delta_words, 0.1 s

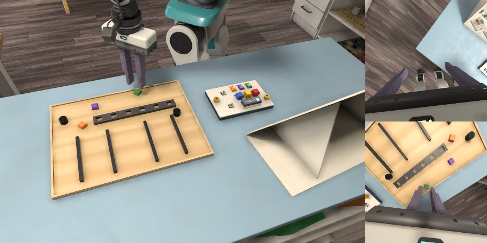R -119 496 574, 0 100 -1, -89 1 45, 28. L 520 319 902, 0 100 0, -41 0 -91, 128. Base. Camera 552, 2 76 65, 100 -3 0

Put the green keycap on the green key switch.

R away 1 tipaway 0 L right 0 B500500500
